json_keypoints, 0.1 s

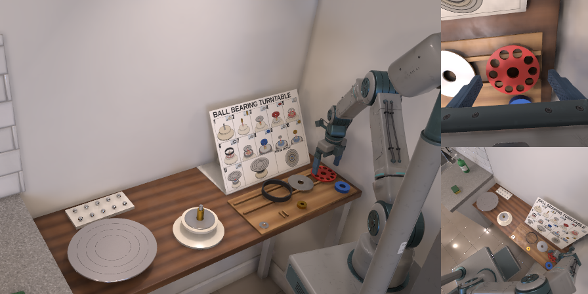R 603 -176 57, 1 -1 -100, 27 -96 1, 107. Base. Camera -618 807 1060, 77 -34 -54, -34 -93 10
{"arm": {"points": [601.5, -174.7, 176.7, 586.1, -114.3, 56.1, 620.2, -236.7, 57.4]}, "base": [0.0, 0.0, 0.000]}

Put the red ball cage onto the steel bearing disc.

{"arm": {"points": [600.3, -172.0, 159.6, 584.8, -111.5, 39.1, 618.9, -233.9, 40.2]}}
